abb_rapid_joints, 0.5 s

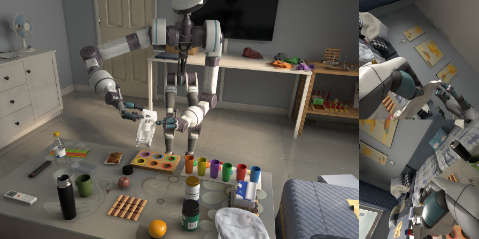R joints 66 73 -63 106 44 11 120, 718 -274 360, 25 96 -7, 93 -26 -25, 24, tips 21 27 153, 22 89 154, 9 55 91. L joints 34 1 -33 89 13 21 68, 676 -187 280, 41 -90 18, -84 -45 -32, 0, tips 21 -49 154, 25 -66 156, 9 -56 79. Torso joints 347. Camera 2145 -167 967, -91 7 -41, 6 100 3
T_ROB_R: MoveAbsJ [66.3,72.5,-63.2,106.2,43.7,11.0,120.5], vmax, fine, tool0;
T_ROB_R: g_MoveTo 24.4;
T_ROB_R: Set_thumb [21.4,27.3,153.3];
T_ROB_R: Set_index [22.1,89.0,154.3];
T_ROB_R: Set_middle [8.8,55.3,91.2];
T_ROB_L: MoveAbsJ [34.0,0.7,-32.9,89.1,13.4,20.6,68.2], vmax, fine, tool0;
T_ROB_L: g_MoveTo 0.0;
T_ROB_L: Set_thumb [21.5,-48.8,154.2];
T_ROB_L: Set_index [25.0,-66.2,155.6];
T_ROB_L: Set_middle [8.9,-55.7,78.9];
Set_torso [347.0];

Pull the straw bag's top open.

T_ROB_R: MoveAbsJ [66.9,73.3,-64.1,106.0,43.2,12.0,121.4], vmax, fine, tool0;
T_ROB_R: g_MoveTo 23.6;
T_ROB_R: Set_thumb [21.4,26.9,153.2];
T_ROB_R: Set_index [21.6,89.5,154.4];
T_ROB_R: Set_middle [8.8,54.4,93.0];
T_ROB_L: MoveAbsJ [34.3,0.6,-32.3,91.6,13.8,17.6,68.0], vmax, fine, tool0;
T_ROB_L: Set_thumb [25.2,-85.7,137.3];
T_ROB_L: Set_index [31.6,-30.2,137.7];
T_ROB_L: Set_middle [8.9,-55.5,78.7];
